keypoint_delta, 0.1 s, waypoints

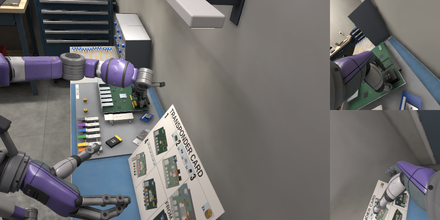R -60 402 309, 72 27 64, 57 30 -76, 96, tips 15 -12 123, 21 106 124, 4 106 125, -13 107 122. L -34 764 1032, 0 100 0, 29 0 -96, 29, tips 15 -17 124, 15 -78 125, 6 -43 74, -10 -40 66. Base. Camera 815, 7 61 79, 99 -11 0

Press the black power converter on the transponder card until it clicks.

R499500500501500500501500500 L500491500501500506505500493t500498500i500501500m500500501r500501500 B500500500
